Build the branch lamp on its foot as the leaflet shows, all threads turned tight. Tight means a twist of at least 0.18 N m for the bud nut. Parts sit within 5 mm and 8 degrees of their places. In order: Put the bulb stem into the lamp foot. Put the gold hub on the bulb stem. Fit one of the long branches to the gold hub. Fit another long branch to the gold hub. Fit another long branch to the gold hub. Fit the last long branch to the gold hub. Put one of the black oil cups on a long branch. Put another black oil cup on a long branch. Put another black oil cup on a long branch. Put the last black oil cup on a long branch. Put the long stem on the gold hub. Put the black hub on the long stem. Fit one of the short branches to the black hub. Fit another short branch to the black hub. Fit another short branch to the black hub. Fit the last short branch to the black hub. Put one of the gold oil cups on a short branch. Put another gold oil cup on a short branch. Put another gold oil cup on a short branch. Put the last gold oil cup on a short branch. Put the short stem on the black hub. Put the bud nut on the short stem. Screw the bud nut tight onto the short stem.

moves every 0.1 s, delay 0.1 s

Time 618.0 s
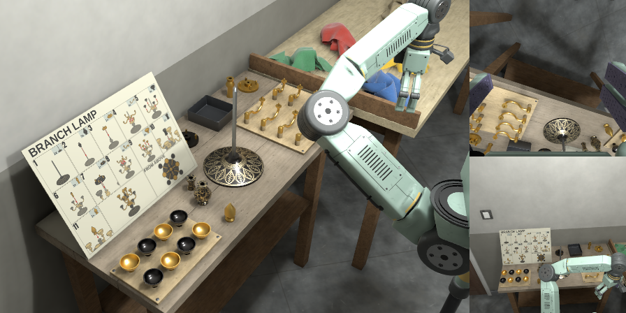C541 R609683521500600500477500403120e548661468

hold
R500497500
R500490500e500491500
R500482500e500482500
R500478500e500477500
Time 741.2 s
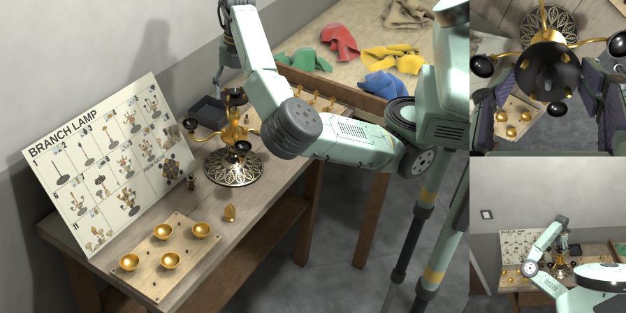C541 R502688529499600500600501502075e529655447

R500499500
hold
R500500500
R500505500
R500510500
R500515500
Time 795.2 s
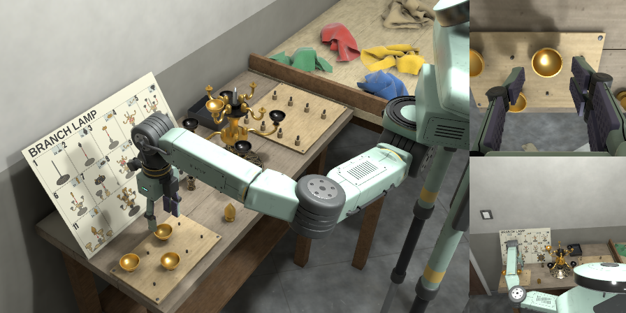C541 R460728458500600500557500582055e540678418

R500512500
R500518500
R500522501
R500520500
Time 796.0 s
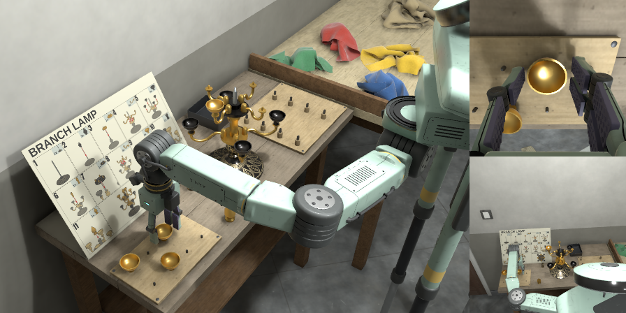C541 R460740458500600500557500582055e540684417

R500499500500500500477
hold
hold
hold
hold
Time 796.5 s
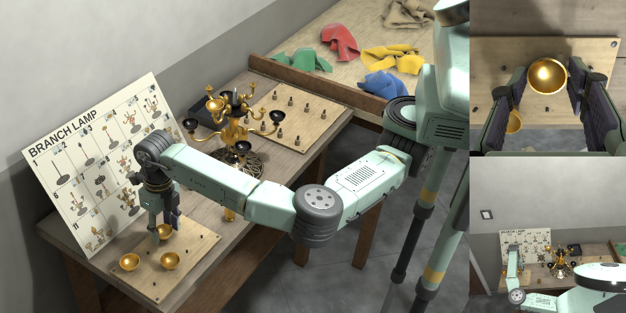C541 R460740458500600500557500582043e540684417

hold
hold
hold
hold
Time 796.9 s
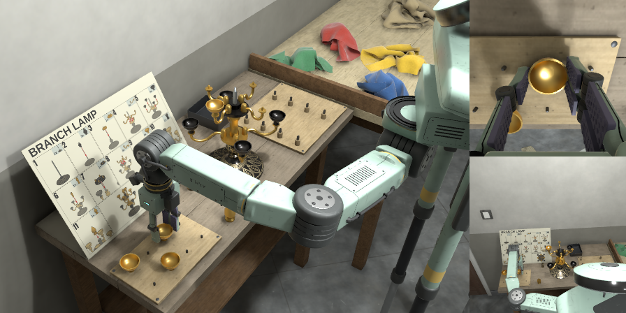C541 R460739458500600500557500582042e540684417

hold
R500492500
R500483501
R502474502500502501500
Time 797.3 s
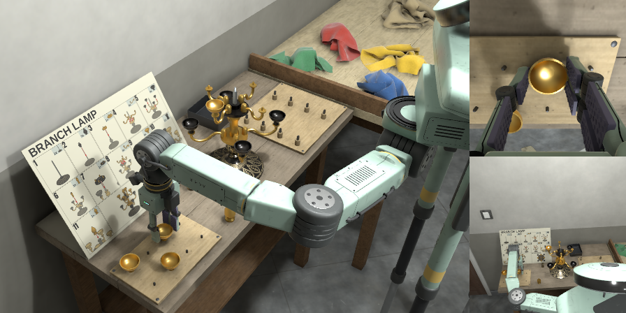C541 R460739458500600500557500582042e540683418

R506469505500505500500
R515464513500508500500
R523463522500511500500
R531459530500512500500
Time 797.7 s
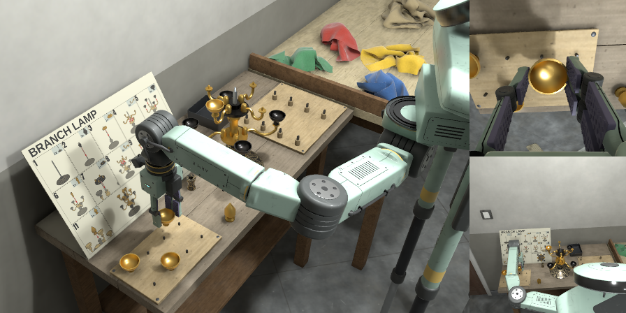C541 R464724462499600500564500577042e543675417

R534460532501512500500
R536461534501512499500
R536462534500512499500
R537463535500512499500
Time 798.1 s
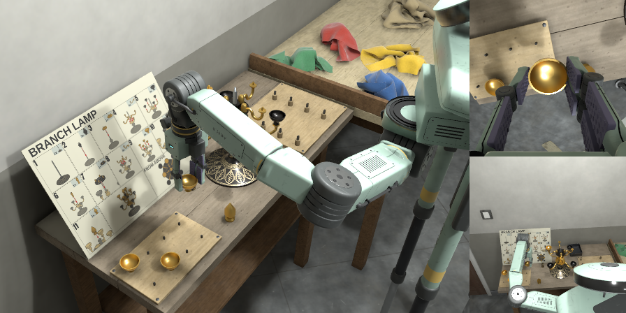C541 R479707475499600500577501564042e546666418

R538463537501512500500
R538465536501512499500
R538465536501512499500
R538466537500512499500
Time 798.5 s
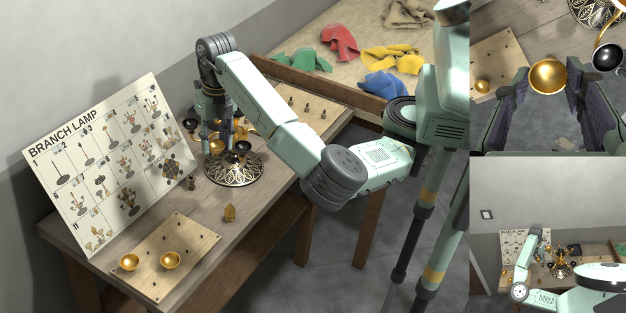C541 R493693489499600501586501551042e546660420

R538467537500512499500
R537470536501512499500
R533475532501512500500
R529481528501512500500
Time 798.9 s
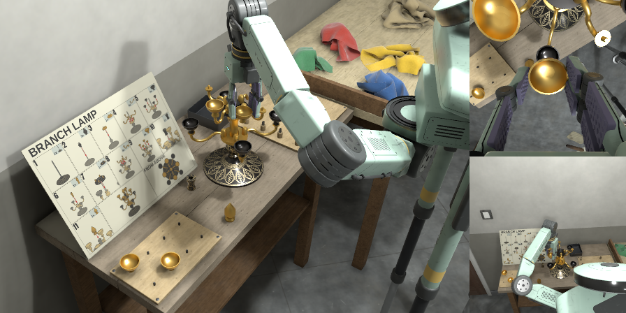C541 R509680504499600501593500536042e545652427

R523488523500510499500
R516496516501508499500
R510503510501507500500
R505504504
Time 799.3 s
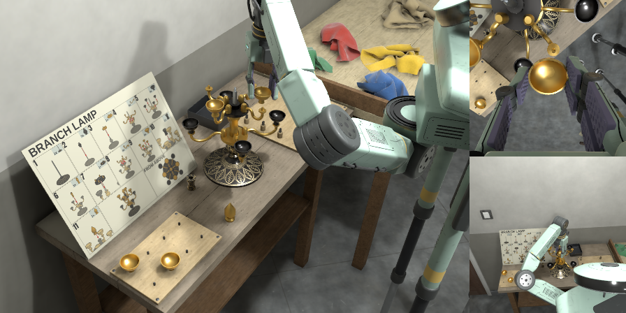C541 R519674513499600502598500521042e543648432

hold
R500500500500500499500
hold
hold
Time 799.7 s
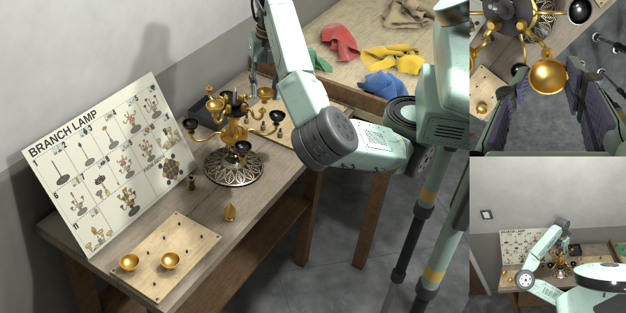C541 R520675514500600502598500518042e542649432

R499502501
R499504502
R499505503
R500505503
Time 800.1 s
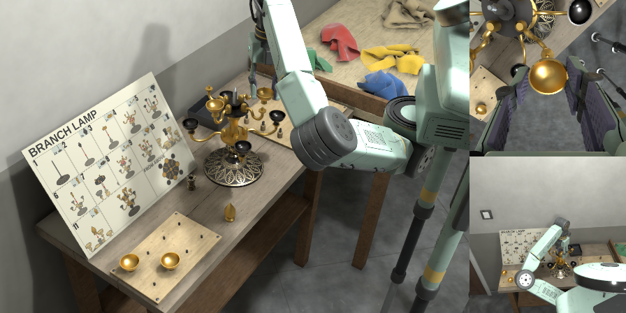C541 R520676515500600502598500518042e542649433

R500505503
R499505503499500499500
R499505503
R499505503
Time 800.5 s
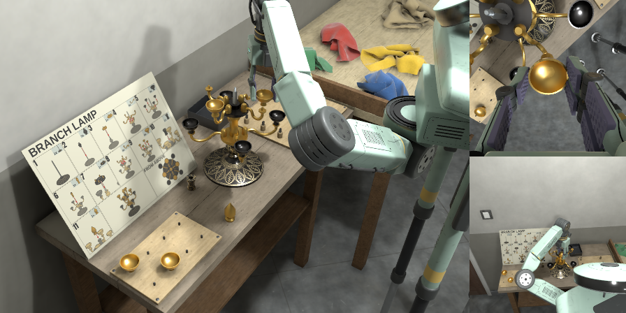C541 R520678516500600502598499518042e541649433

R500505502
R500505500
R500505500
R499505500
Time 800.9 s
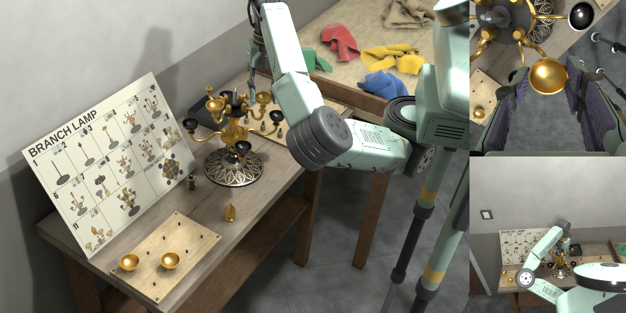C541 R520681517501600501598499518042e540650434

R499505500
R500505500
R500505500
hold
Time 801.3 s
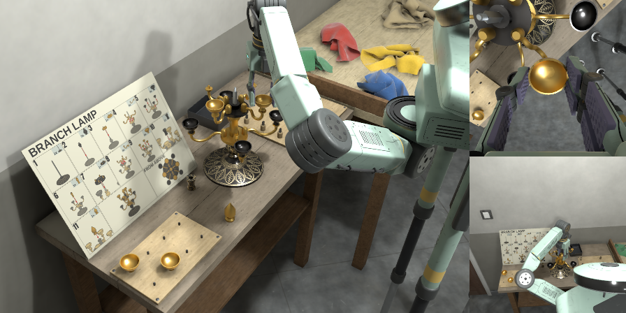C541 R520683517501600501598499518042e540651433

hold
hold
R500500500500500500513
hold
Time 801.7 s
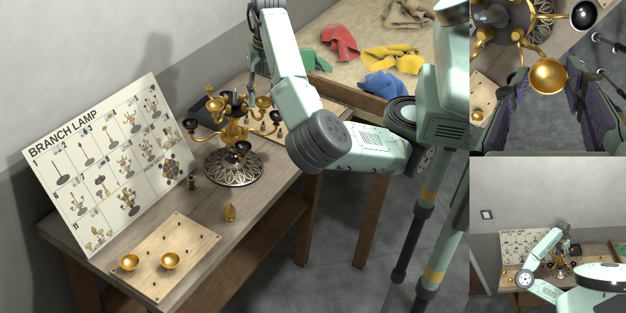C541 R520683517501600501598499518042e540651433

hold
hold
hold
hold
R500497500
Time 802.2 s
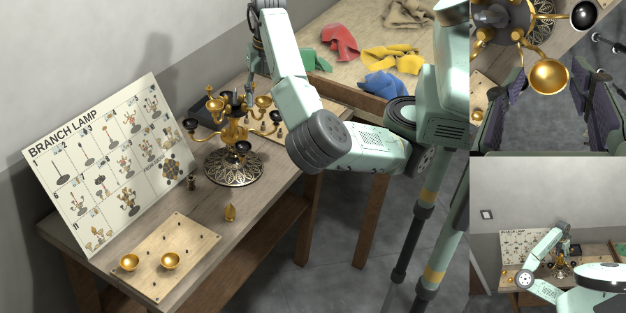C541 R520683517501600501598499518055e540651433

R500489500
R498481498
R495476493
R489480484
